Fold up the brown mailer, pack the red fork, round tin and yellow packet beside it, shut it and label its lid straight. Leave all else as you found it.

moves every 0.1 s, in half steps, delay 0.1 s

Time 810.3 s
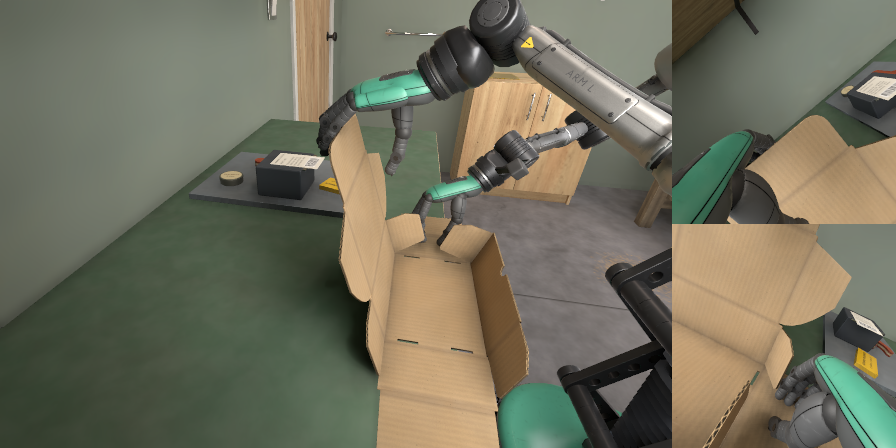C531 R551601414481596477403486520020t515529625i521564625m504564625r487565622l473567609e651558472 L512545382479597510592523469075t515498624i521409626m504409625r488408621l473407608e588532301

L571488490493516486500i500499500l500499500
L565492491491516487500
L551496494492514489500
L534500496495510491500
L514500497
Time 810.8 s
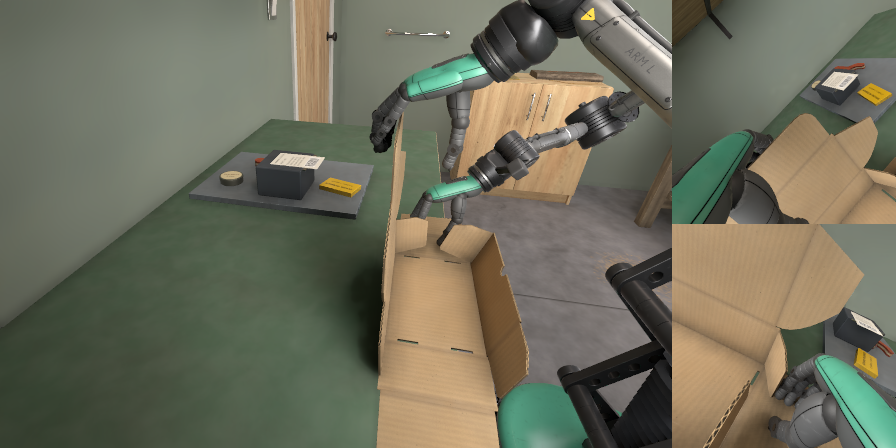C531 R551601414481596477403486520020t515529624i521564625m504564625r487565622l473567609e651558472 L530542379489599505589512456075t515498624i521408626m504409625r488408621l473406608e589532295

hold
L496502502499502498500
L496502502
Rt498493501
L495500503t500496500i500503500m500504500r500505500l500504501
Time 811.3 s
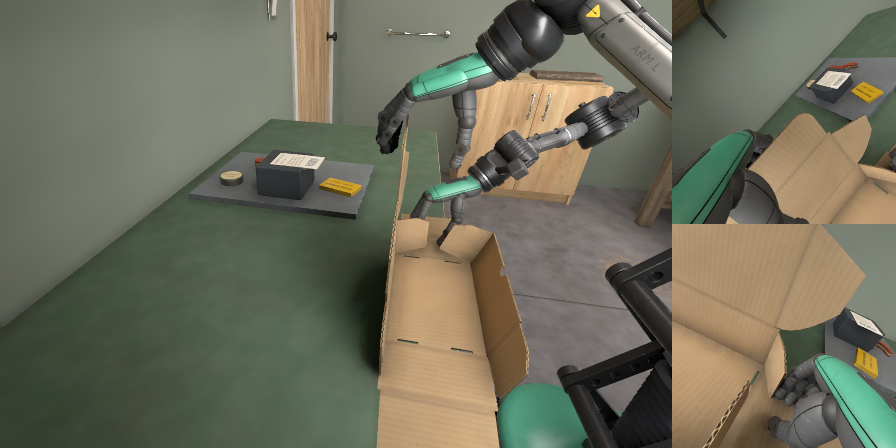C531 R551601414481596477403486520020t515529624i521564625m504564625r487565622l473567609e651558472 L531542379491599505588510454075t515498624i521408626m504409625r488408621l473406608e590532294

L489502506i500504500m500505500
L485502506t500495500m500505500r500505500l500504501
Rt499493501 L485502506t500496500i500504500m500505500r500505500l500507501
L487502505t500496500i500504500m500505500r500505500
L488502504t500496500i500504500m500505500r500505500l500505500
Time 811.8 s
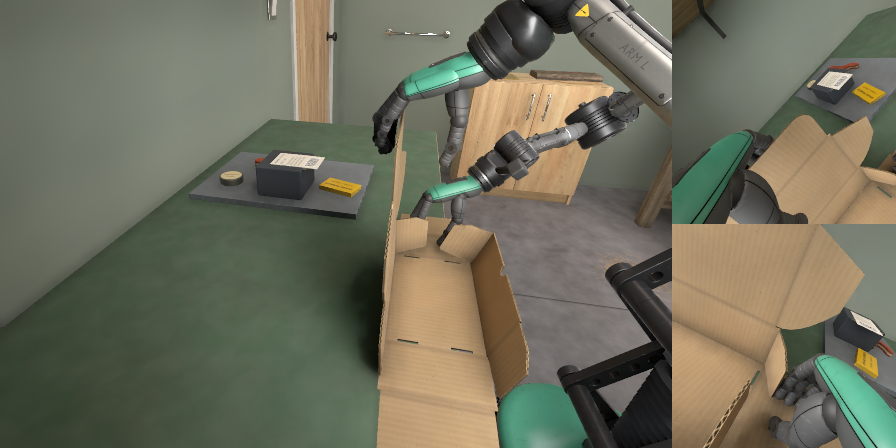C531 R551602414482596477403486520020t515529624i521564625m504564625r487565622l473567609e651558472 L529542380491599505588510454063t516493624i521413626m504416625r488415621l473415609e589532295

L488502504t499496500i500504500m500505500r500505500l500504500
L489500506t499496500i500504500m500505500r500505500l500504500
L488500504t500496500i500504500m500505500r500505500l500504500
L488502504t500496500i500505500m500505500r500505500l500504500
L488502504t500496500i500505500m500505500r500505500l500504500
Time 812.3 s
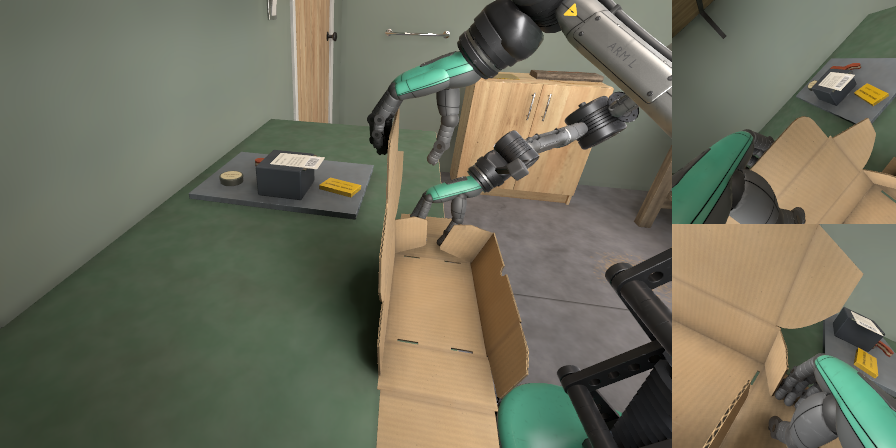C531 R551602414481596477403486520020t515529624i521564625m504564625r487565622l473567609e651558472 L526542381491599505588510454050t515487624i521419626m504424625r488423621l473422609e588531297

L488502504t500496500i500505500m500505500r500505500l500504500
Rt498494501 L488502504t500496500i500506500m500505500r500505500l500504500
L491502505t500495500i500506500m500505500r500505500l500504500
L493502504t500495500i500506500m500505500r500505500l500504500
L493502504t500495500i500506500m500505500r500505500l500504500
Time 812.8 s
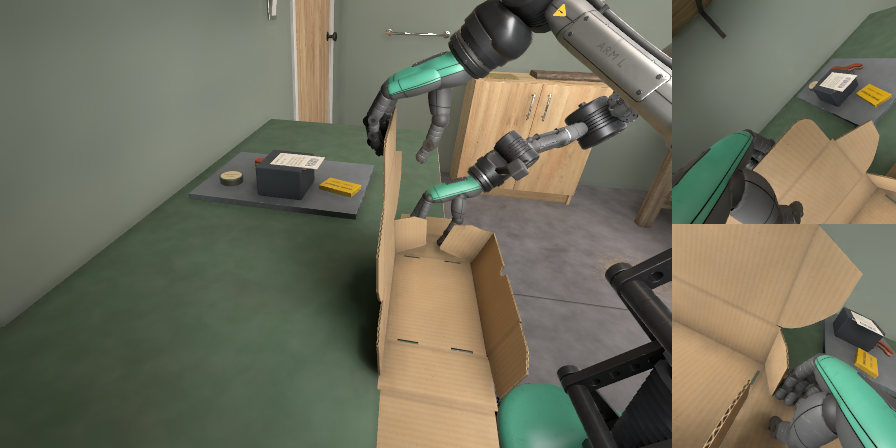C531 R551602414482596477403486520020t515529624i521564625m504564625r487565622l473567609e651558472 L524542382491599505588510454036t515480625i521428626m504432626r488431621l473428609e588531299

L491502505t500495500i500506500m500505500r500505500l500505500
Rt499494502 L490502503t500495500i500507500m500506500r500505500l500505500
L490500503t500495500i500507500m500506500r500505500l500505500
Rt499495502 L492500502t500495500i500507500m500506500r500505500l500505500
L493502504t500494500i500507500m500506500r500505500l500506500
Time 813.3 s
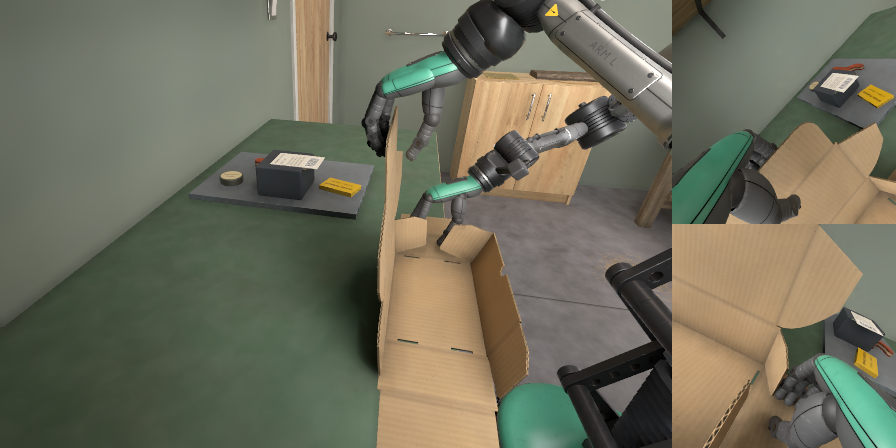C531 R551602414482596477403486520019t515530624i521564625m504564625r487565622l473567609e651558472 L523542382491599505588510454019t515473625i521437626m504440626r488439622l472436609e587531300

L491502505t500495500i500508500m500506500r500505500l500506500
L490502503t500494500i500508499m500506500r500505500l500506500
L490500503t500494500i500507499r500505500l500506500
Lt500494499i500505499r500504500l500505500
Lt500497499i500503499m500502499r500504500l500504500
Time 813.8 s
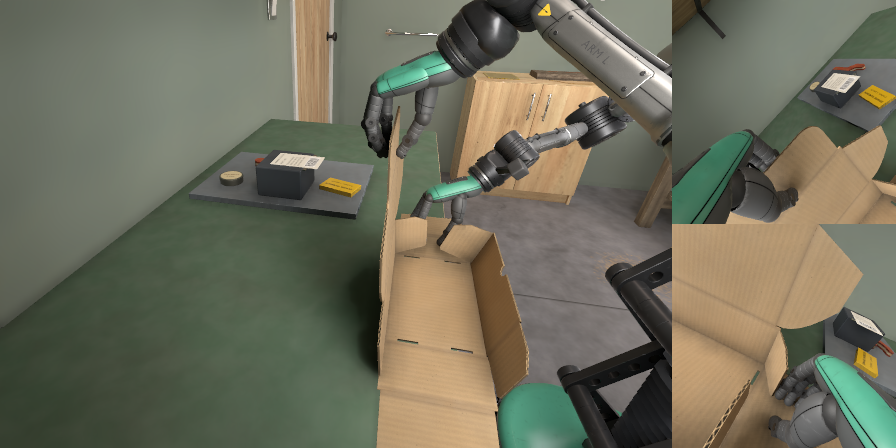C531 R551602414482596477403486520019t515530624i521564625m504564625r487565622l473567609e651558472 L521542383491599505588510454002t515465625i521447626m504449626r488447622l472445610e587530301

Rt498494501 L496502502t501487496i499508497m500504498r500505500l501505500
Lt502477491i499513494m500506497
Lt503472487i498516492m501506496
Lt503474488i498517492
Rt499494501 Li499518492m501508496
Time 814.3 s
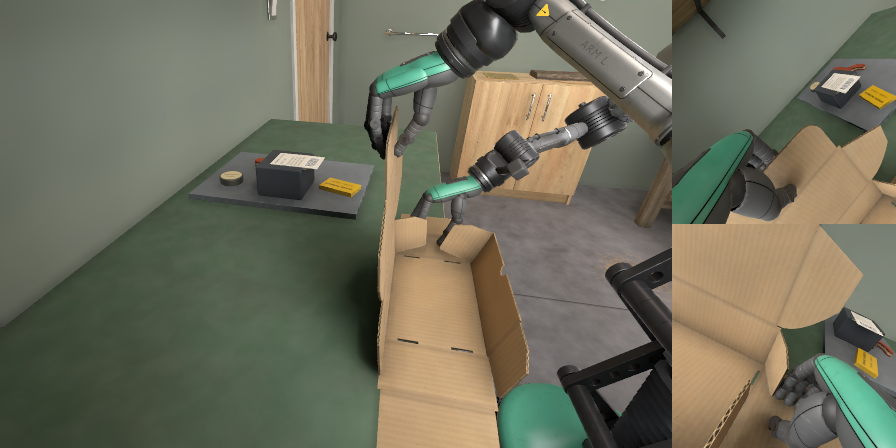C531 R551602414482596477403486520019t515530624i521564625m504564625r487565622l473567609e651558472 L521542383491599505588510454000t516461623i518447625m504450625r488453622l473451610e587530301

Lt502476489
hold
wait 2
L498506501
L498508501t496474488i492518492m500505497
L498510501
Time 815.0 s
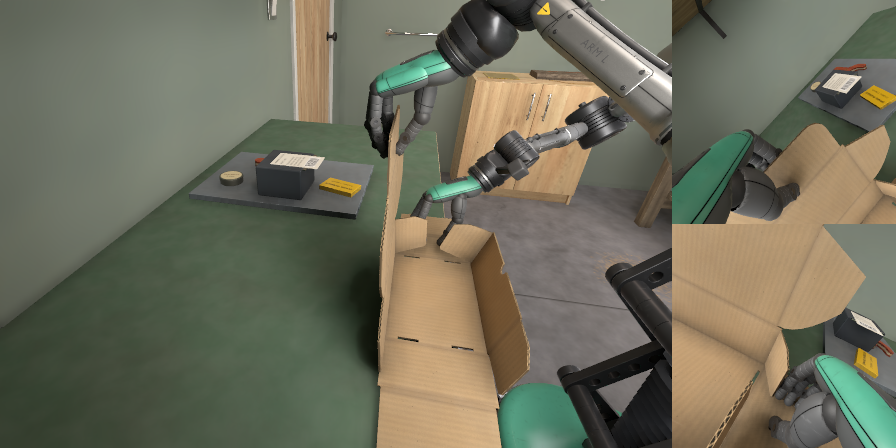C531 R551602414482596477403486520019t515530624i521564625m504564625r487565622l473567609e651558472 L521542383491599505588510454000t520462624i527448626m505453624r488453622l473451610e587530301

hold
L496510502
Lt499476489i497519491m500507496
hold
hold
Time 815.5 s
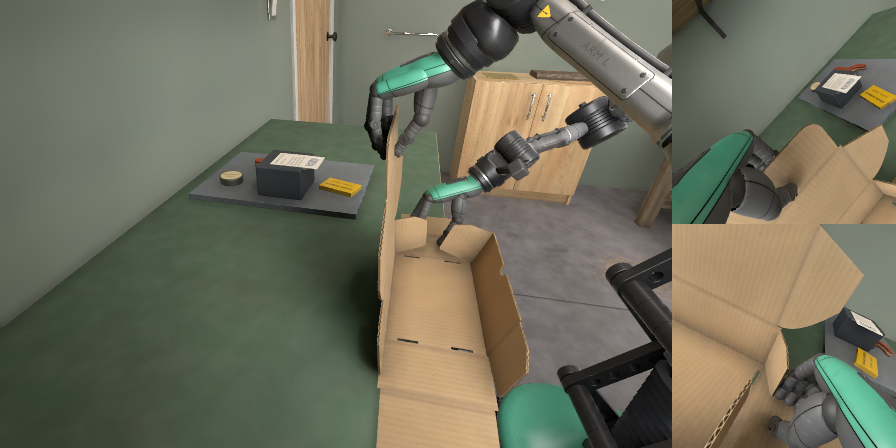C531 R551602414481596477403486520019t515530624i521564625m504564625r487565622l473567609e651558472 L521542383491599505588511454000t517461624i522447626m503452624r488453622l473451610e587530301

R499512503497500499500
R497504504494500501500t499493502 L499510503
R494496505486498503500
R493490504477496503500
R492490502468496503500t499498500 Lt499476489m502508496
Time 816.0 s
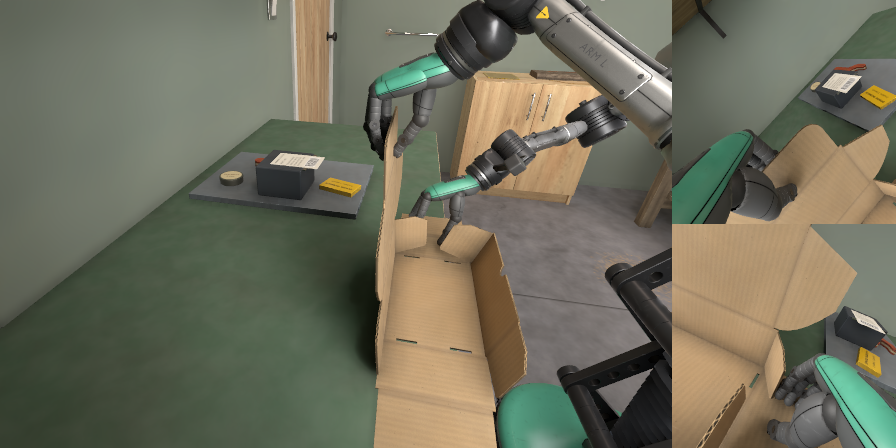C531 R550601414481594470403487520025t514525626i521564625m504564625r487565622l473567609e652558473 L521543383491599505588511454000t517461624i522447626m503452624r488453622l473451610e587530301

R490492503464496505500t500504499 L501508502
R489492501463496506500t501505499
R488492499463496506500t501504499
R492494493471496506500
R497496486484498508500
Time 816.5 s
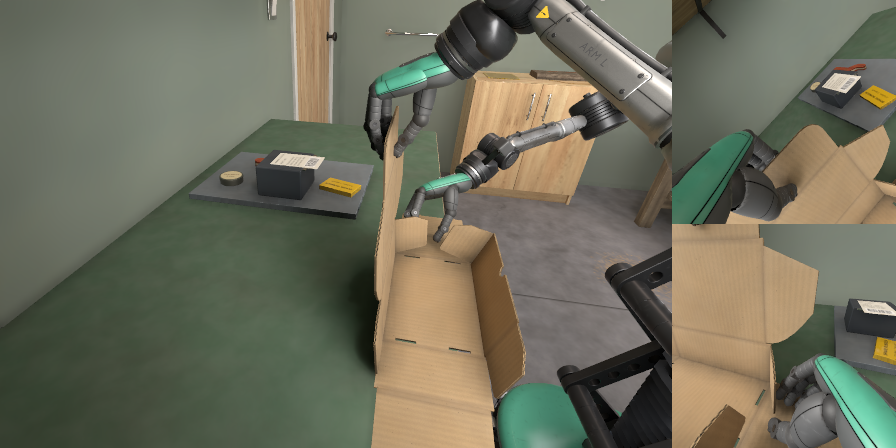C531 R548598413479580444403488520021t515528625i521564625m504564625r487565622l473567609e655554477 L521543383491599505588511454000t517461624i522448626m504452625r488453622l473451610e587530301

R503498471503500510500t500501500 Lt498476489
R506498461518504509500
R503498453528510510500
R497498452531516511500
R487500450527520513500e500554419
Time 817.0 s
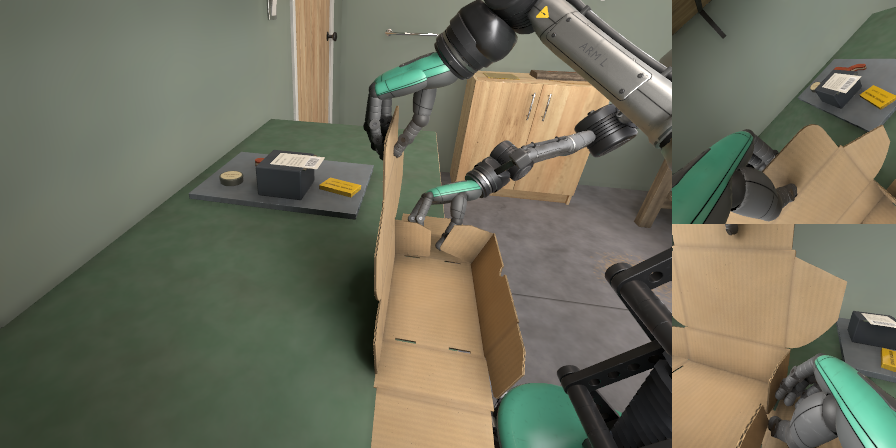C531 R548598404470582451405478522020t515530625i521564625m504564625r487565622l473567609e657562469 L521543383491599505588511454000t517461624i522448626m504451625r488453622l473451610e587530301

R479500452521522514500e496548414
R470502455515522515500
R465504459511520517500 Lt497477490i498519491
R468504469507516514500
R475502479504512512500
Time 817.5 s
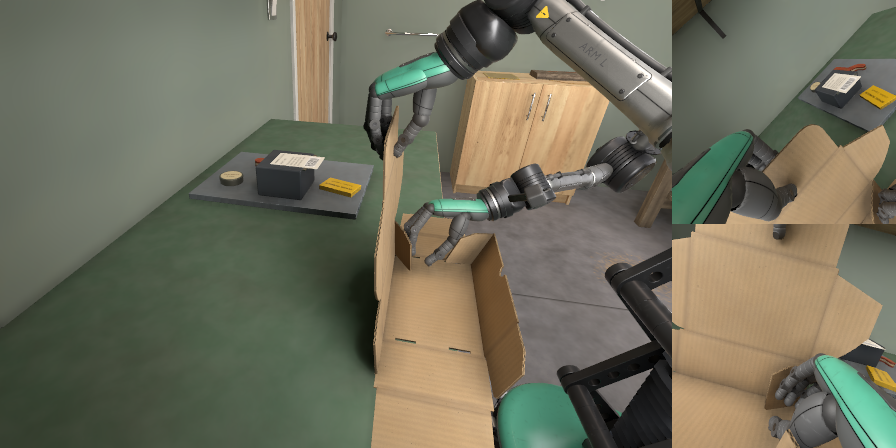C531 R541598394454583470413463533019t515530625i521564625m504564625r487565622l473567609e656574447 L521543383491599505588511454000t516461624i521448626m504451625r488453622l473451610e587530301

R485502490
hold
Rm499501500
hold
hold
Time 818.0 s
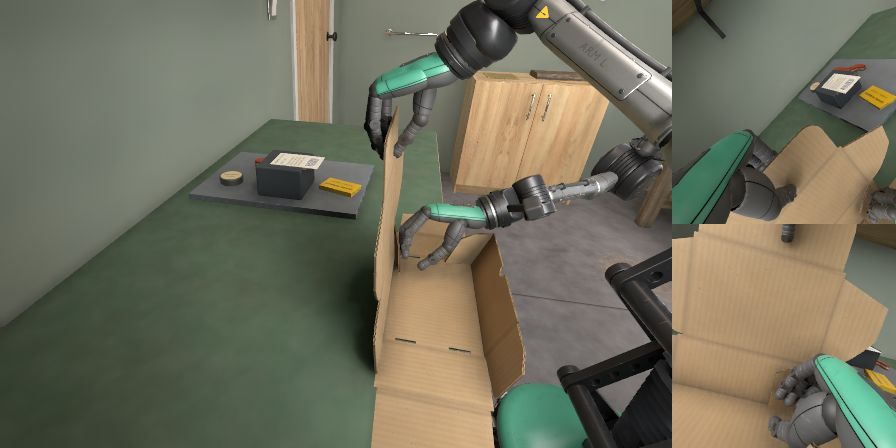C531 R538598391448581474417458537019t515530625i521564625m504564625r487565622l473567609e656575440 L521543383491599505588511454000t515461624i520448626m504451625r488453622l473451610e587530301

hold
R498500501
R496502502m500502501
hold
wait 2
Lt497477490m501509494
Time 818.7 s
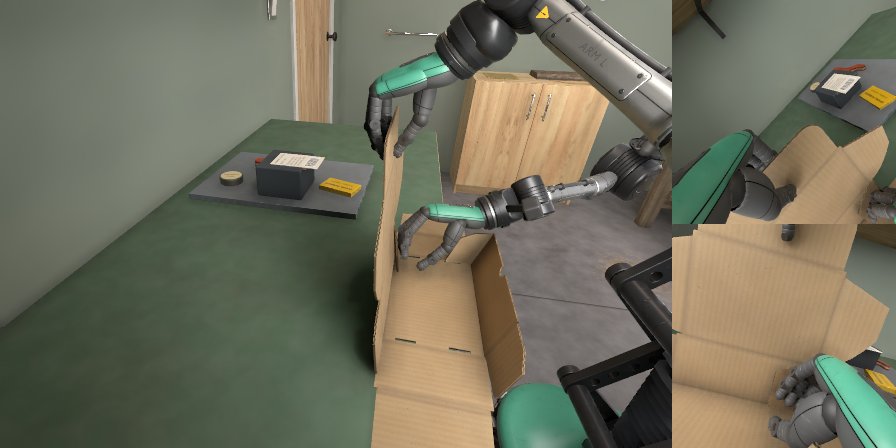C531 R538598392448581474417458537019t515530625i521564625m504564625r487565622l473567609e655575440 L521543383491599505588511454000t515461624i520448626m504451625r488453622l473451610e587531301

R504492503499498498500t500495500i500505500m501507500r500505500l500505500
R510480506499496494500t500489500i500511500m501513500r500510500l500511500
R516464510498494488500t500481499i500515500m501516499r500511500l500515500 Lm503510494
R523446513497490481500t501476498i500517500m501520499r500513500l500516500
R527434517498488479500t500482499i500515500m500524498r500514500l499514499
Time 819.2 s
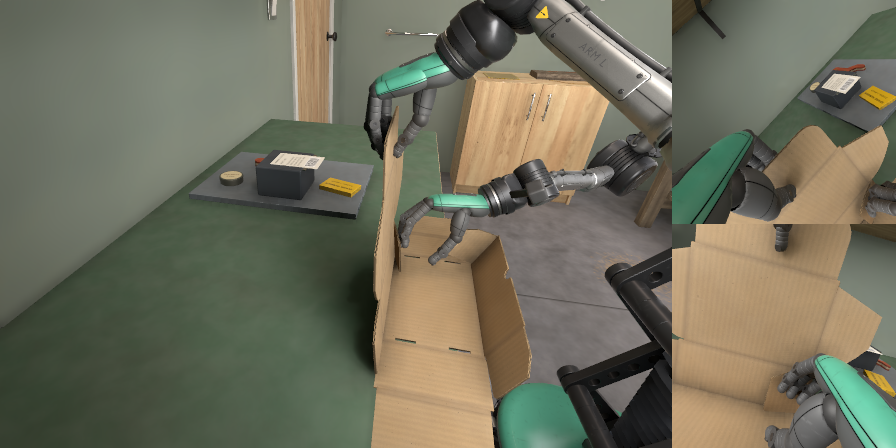C531 R540593393454584472413464535047t515515624i521577625m505578625r487576622l473581610e655574444 L521543383491599505588511454000t515461624i519448626m503451624r488453622l473451610e587531301

R529430521501488477500t500492500m500522498r500512500e470474550 Lt497477490m501509495
R532440535505488479500t500500501i500505500m499504501l500503499
R537456557505488484500i500501500m499493502
R543476577504486491500
R546492589505486497500m500495500
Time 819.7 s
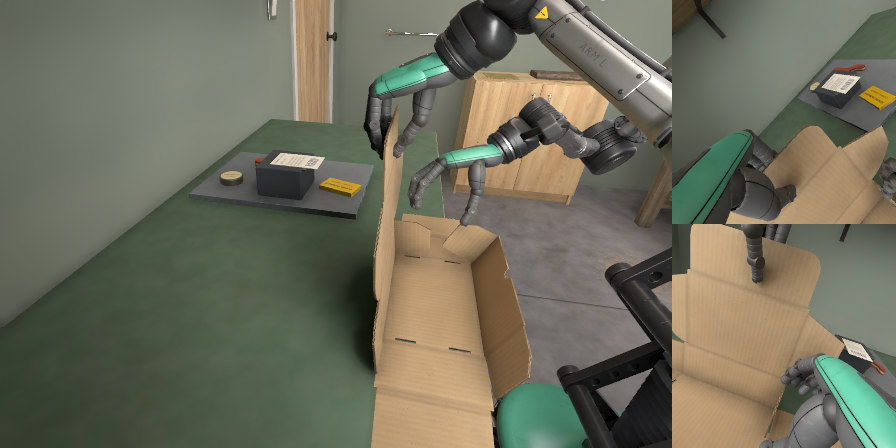C531 R550579403471591469405479525072t515504624i521590626m504593625r487589622l473592608e652568458 L521543383491599505588511454000t515461624i519448626m504451625r488453622l473451610e587530301

R549506589509488504500m500498500
R552522586513488511500
R550538578516488514500
R546552566517490516500
R537558549514496513500
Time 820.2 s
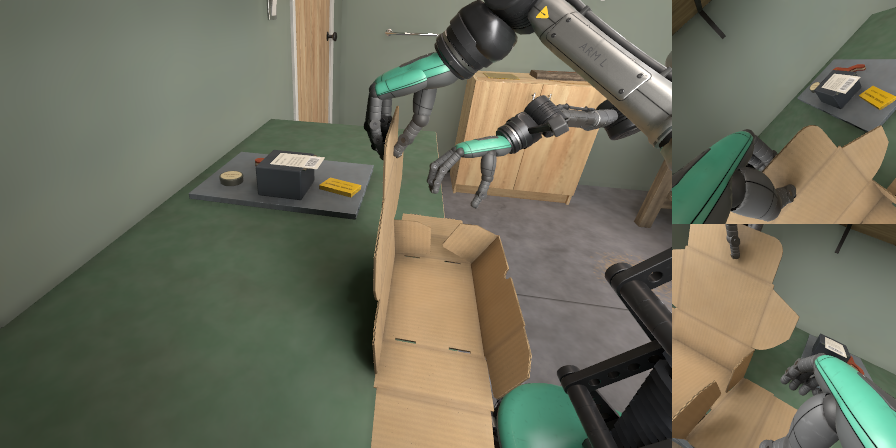C531 R562582424469592475405471512070t515504625i521590626m504590625r487590622l473592608e672554478 L521543383491599505588511454000t515461624i519448626m504451625r488453622l473451610e587530301

R527554531510500511500
R516538517507500505500
R506518508
Lt496478490
hold
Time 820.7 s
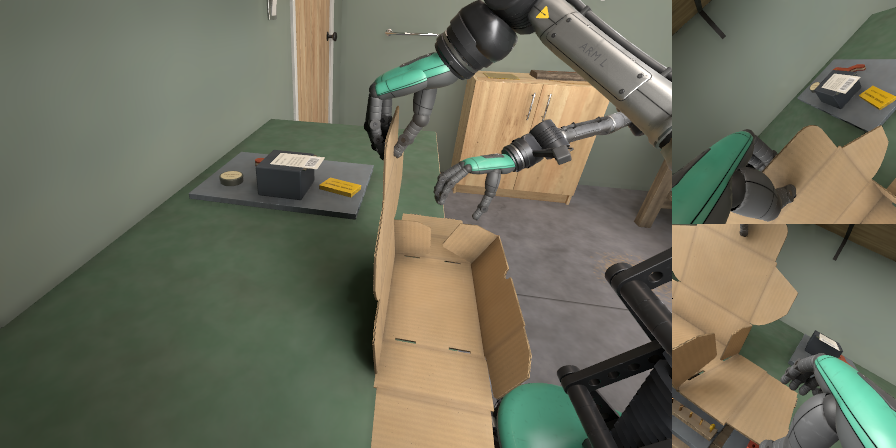C531 R568593432462591482407463507070t515504625i521590626m504590625r487590622l473592608e684551478 L521543383491599505588511454000t515461624i519448626m504451625r488453622l473451610e587531301

R499500498
R502506499502502504500
R507514501508506507500
R512526505515512512500e541540445
R514536506521518518500e556554409
R508542507522522520500e556562383
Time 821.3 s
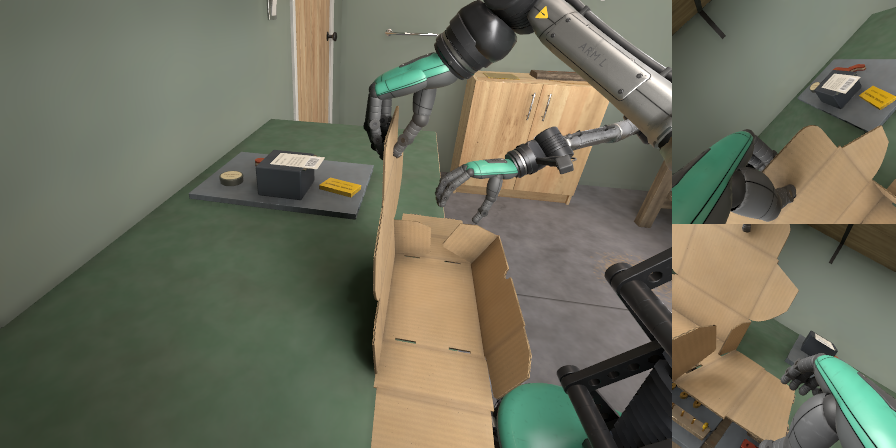C531 R569595432459590486409459508070t515504625i521590626m504590625r487590622l473592608e689556472 L521543383491599505588511454000t515461624i519448626m504451625r488453622l473451610e587531301

R495540507519524519500e539558371
R480532508515520515500
R468518508509514509500
R463506508505508504500
R470500507501506502500
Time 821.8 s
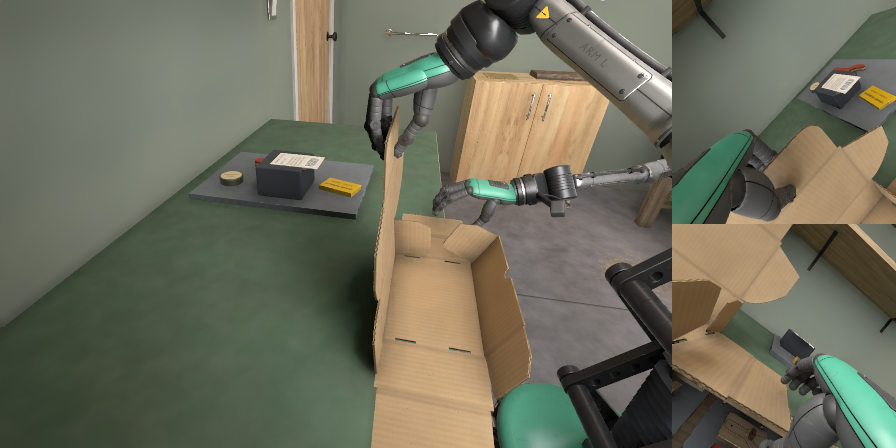C531 R568604435445583509419444516070t515504625i521590626m504590625r487590622l473592608e695569445 L521543383491599505588511454000t515461624i519448626m504451625r488453622l473451610e587530301

R480490506
R490480503 L499508498
R494464501496496502500t500501500
R493448499494490501500 Lt495478491i500520491
R489438497488484499500t500502500
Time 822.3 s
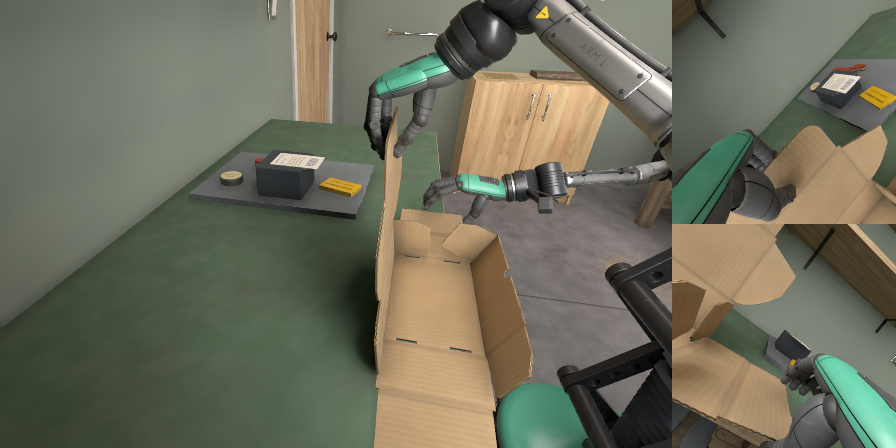C531 R562602436444582512420443518071t515503624i521590626m504590625r487590622l473592608e691570447 L521543383491599505588511454000t515461624i519448626m504451625r488453622l473451610e587530301

R485434490486480498500
R484432482483478498500t500502500
R485434472482478496500t500502500
R487438462483482493500t500502500
R488442455486486491500e450478542
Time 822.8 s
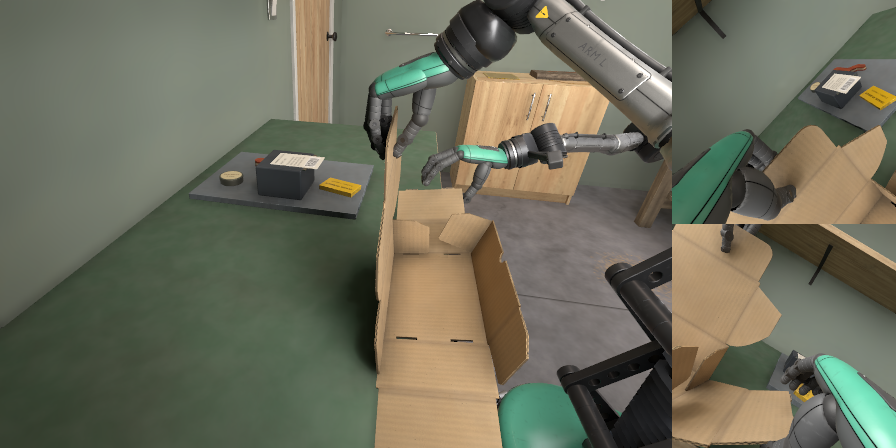C531 R559585433444583493417445512071t515504624i521590626m504590625r487590622l473592608e684562467 L521543383491599505588511454000t515461624i520448626m504451625r488453622l473451610e587530301

R487448450492494493500e448500513
R486454444496506493500e446526479
R485460438501516493500
R486466435508526494500
R489476440511530494500t502500501
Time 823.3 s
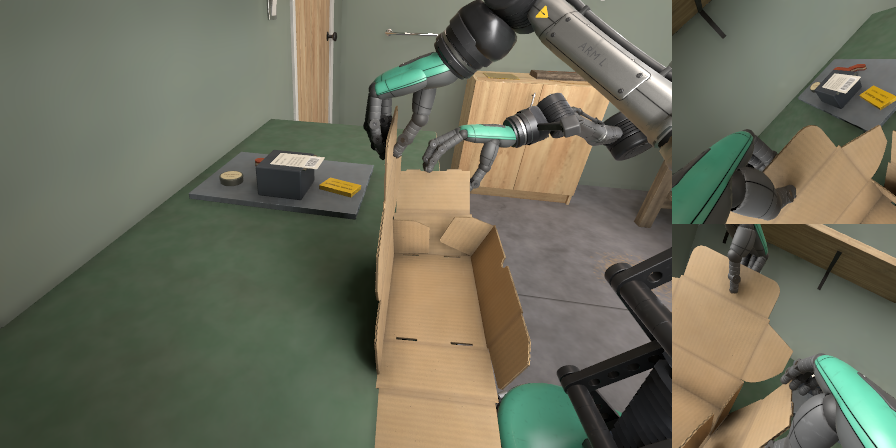C531 R555571418450585485413452515070t514505624i521590626m504590625r487590622l473592608e669565467 L521543383491599505588511454000t515461624i520448626m504451625r488453622l473451610e587530301

R489482449509528495500
R491490466507520496500t505502501 Lt496477490r501504498
R494496485504510500500
Rt506504500 Lt498476489i500516492r501506497
Rt507505500
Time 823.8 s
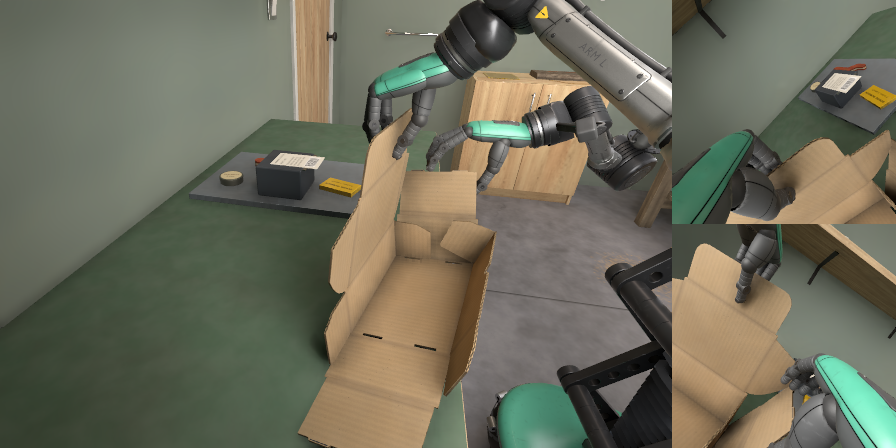C531 R553567408452588501416453528073t512502624i521590626m504590625r487590622l473592608e658573449 L521543383491599505588511454000t513463624i520451625m504451625r487451622l473451610e587530301

Rt507505500
R500502500t507505501
R503504501 L499508503t500475490
R507508501499502503500t507504501 L497508504498500496500
R511510503500502504500 L494508505
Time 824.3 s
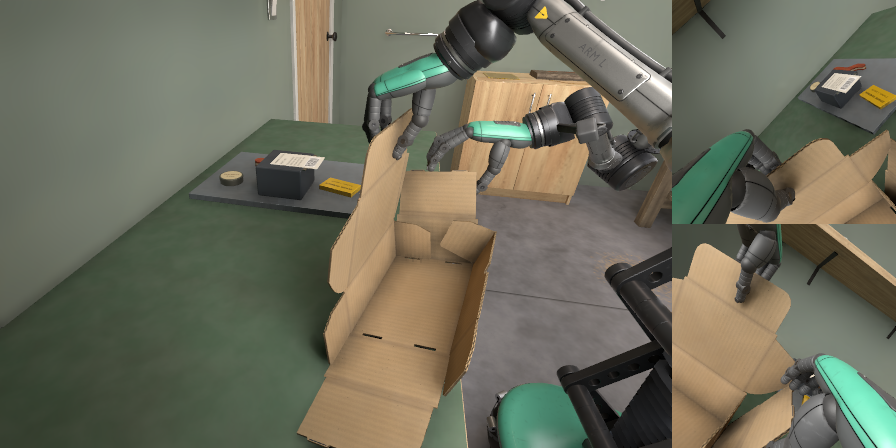C531 R554567408451587501416453527070t514504624i521590626m504590625r487590622l473592608e658573449 L521543383491599505588511454000t512463624i518451625m504451625r487452622l473451610e587530301

R513514502502500504500t506503500 L492508506497500495500
R513516502502500504500 L489508506499498494500
R514516502502502504500t502502500 L489510506499498494500
R513516500503502505500t500501500 L488510506497500495500t501475490l499501499
R512514498503500505500t499500500 L488510506497500495500
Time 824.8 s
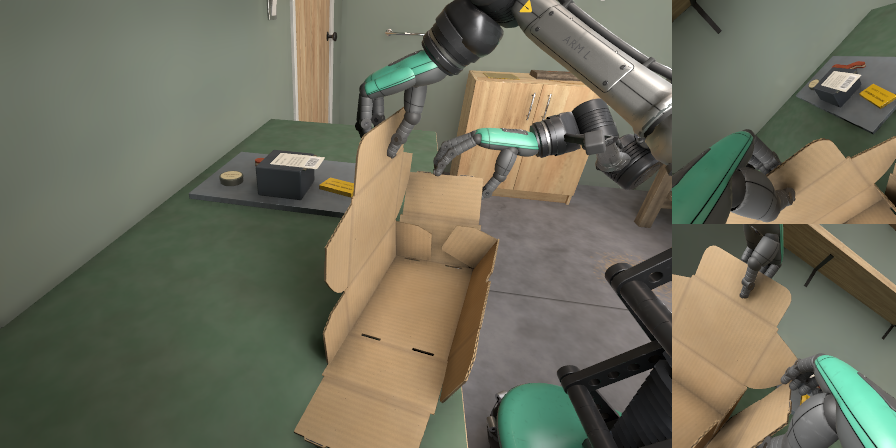C531 R557570408449586502418450527068t520507625i521590626m504590625r487590622l473592608e664573450 L518543384495600504588506454000t512463624i518451624m504451625r487451622l473451610e586529305

R512516498502500504500t498499500 L489510506497500495500
R510514497501500502500t498499500m500499500 L493510504497498495500
R507512496501500502500t498499500 L496510505t502474489i501514493
R504510498 L497510504
Rt499499500
